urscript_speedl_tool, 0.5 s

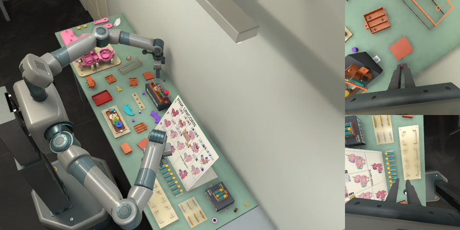R -16 1453 726, 0 100 0, -97 0 -24, 24. L -35 1600 1462, 0 100 0, 3 0 100, 11. Base. Camera 2421, 3 81 58, 100 -4 0

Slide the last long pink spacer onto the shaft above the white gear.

speedl(in_tool([0.000, 0.000, 0.000, 0.00, 0.00, 0.00]), a=5) # right
rq_move(208) # right
speedl(in_tool([0.022, -0.024, -0.161, 0.00, 0.00, 0.08]), a=5) # left
rq_move(255) # left
set_base([0.000, 0.000, 0.000])
